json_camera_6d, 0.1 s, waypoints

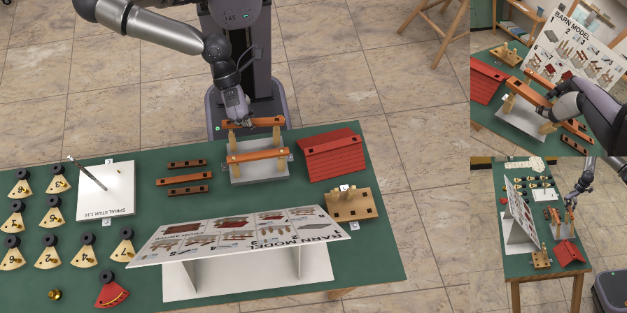R 42 -87 928, 39 39 83, 4 90 -44, 5, tips 14 27 104, 13 52 105, 6 38 53, -8 36 46. Base. Camera 958, -9 -43 -90
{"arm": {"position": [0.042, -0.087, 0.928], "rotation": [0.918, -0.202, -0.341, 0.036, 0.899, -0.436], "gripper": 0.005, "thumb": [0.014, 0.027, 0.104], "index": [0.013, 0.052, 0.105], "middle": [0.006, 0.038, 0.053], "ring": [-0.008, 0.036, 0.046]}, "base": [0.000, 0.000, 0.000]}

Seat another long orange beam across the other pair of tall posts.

{"arm": {"position": [0.043, -0.085, 0.931], "rotation": [0.904, -0.310, -0.296, 0.145, 0.871, -0.469], "gripper": 0.000, "thumb": [0.015, 0.043, 0.098], "index": [0.015, 0.036, 0.099], "middle": [0.006, 0.038, 0.052], "ring": [-0.008, 0.036, 0.046]}, "base": [0.000, -0.001, 0.000]}
